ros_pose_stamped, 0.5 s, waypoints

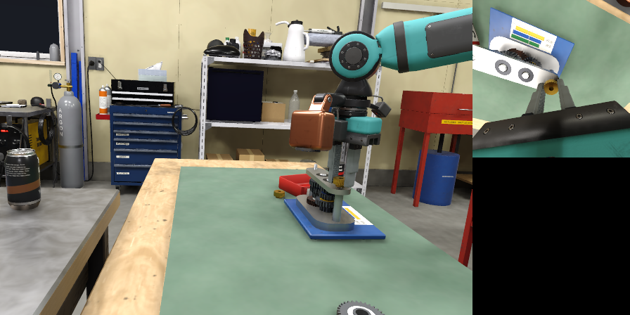R 465 -457 926, 0 0 -100, -24 97 0, 25. Camera 951 54 1098, -44 -87 -21, -90 44 5
pose: {position: {x: 0.4651, y: -0.4566, z: 0.9260}, orientation: {x: -0.123, y: 0.992, z: 0.000, w: 0.002}}
gripper: {position: 0.0251}

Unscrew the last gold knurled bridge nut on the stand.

pose: {position: {x: 0.4658, y: -0.4567, z: 0.9248}, orientation: {x: -0.700, y: 0.714, z: -0.002, w: 0.002}}
gripper: {position: 0.0001}
